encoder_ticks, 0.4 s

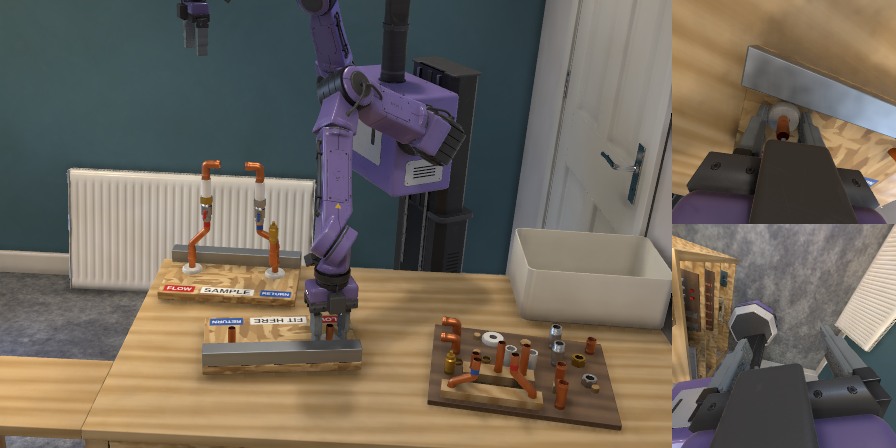R joints 163 -16 -48 87 60 -113 -7, 421 -410 423, 0 0 -100, 0 -100 0, 94. L joints 122 0 -41 96 65 -55 29, 457 486 36, 0 -1 -100, 98 -19 0, 43. Torso joints 690. Base. Camera 1100 1671 878, -44 -80 -41, -89 46 4
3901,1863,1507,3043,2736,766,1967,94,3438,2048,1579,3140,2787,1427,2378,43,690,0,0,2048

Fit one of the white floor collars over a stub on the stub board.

3901,1863,1507,3043,2736,766,1967,94,3439,2048,1578,3140,2786,1425,2380,58,690,0,0,2048
